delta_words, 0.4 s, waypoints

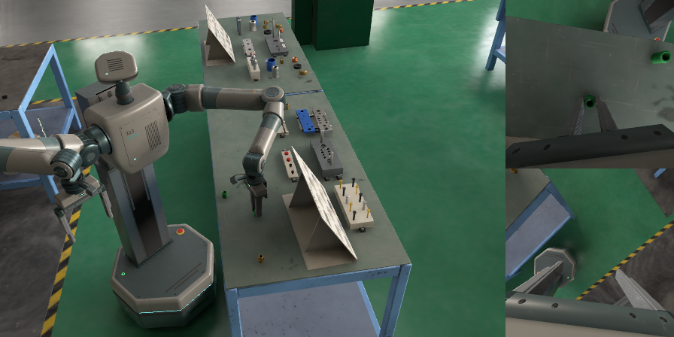R -581 1050 1030, 0 100 0, -68 0 -74, 128. L -52 1333 1357, 0 100 0, -41 0 91, 29. Base. Camera 1360, -3 63 78, 100 5 0

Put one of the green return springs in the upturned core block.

R tipaway 0 L up 5 away 1 tipaway 0 close 29 B500500500
